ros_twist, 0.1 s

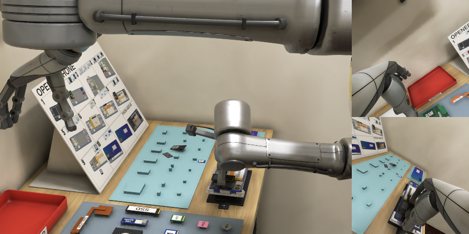R 381 -335 52, 12 -2 -99, -4 -100 1, 12, tips 16 31 122, 18 71 123, 7 47 77, -11 44 68. L 673 -25 310, 0 0 -100, -100 0 0, 104, tips 9 10 133, 25 -112 135, 6 -113 135, -11 -113 131. Base. Camera 194 876 736, 22 -89 -39, -97 -23 -2

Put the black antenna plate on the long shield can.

right_twist: {linear: {x: -0.001, y: -0.001, z: -0.012}, angular: {x: 0.00, y: 0.00, z: 0.00}}
right_gripper: {position: 0.009}
right_thumb: {thumb_x: 0.000, thumb_y: 0.000, thumb_z: 0.000}
right_index: {index_x: 0.000, index_y: 0.000, index_z: 0.000}
right_middle: {middle_x: 0.000, middle_y: 0.000, middle_z: 0.000}
right_ring: {ring_x: 0.000, ring_y: 0.000, ring_z: 0.000}
left_twist: {linear: {x: 0.000, y: 0.000, z: 0.000}, angular: {x: 0.00, y: 0.00, z: 0.00}}
left_gripper: {position: 0.104}
left_thumb: {thumb_x: 0.000, thumb_y: 0.000, thumb_z: 0.000}
left_index: {index_x: 0.000, index_y: 0.000, index_z: 0.000}
left_middle: {middle_x: 0.000, middle_y: 0.000, middle_z: 0.000}
left_ring: {ring_x: 0.000, ring_y: 0.000, ring_z: 0.000}
cmd_vel: {linear: {x: 0.000, y: 0.000}, angular: {z: 0.00}}
